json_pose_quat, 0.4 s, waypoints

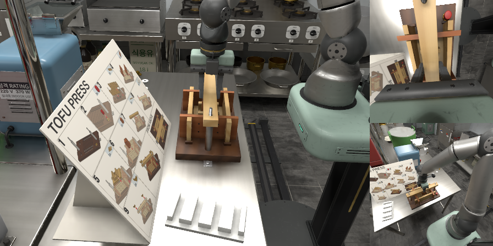R 410 97 121, 0 0 -100, -100 0 0, 35. Camera 443 861 522, 4 -83 -55, -100 -5 1
{"arm": {"position": [0.410, 0.097, 0.121], "rotation": [0.001, -0.707, 0.707, -0.001], "gripper": 0.035}}

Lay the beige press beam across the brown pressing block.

{"arm": {"position": [0.410, 0.097, 0.119], "rotation": [0.000, -0.707, 0.707, -0.001], "gripper": 0.051}}
